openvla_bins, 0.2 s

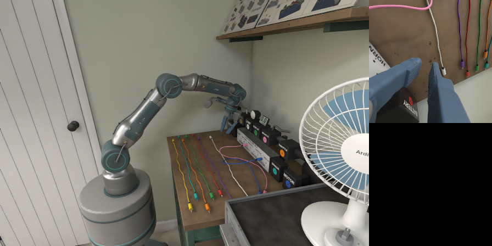R 231 42 1189, -19 82 54, -87 -39 29, 19. Base. Camera 568, -7 -93 -35

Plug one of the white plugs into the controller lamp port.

112 122 159 120 77 114 55 128 128 128
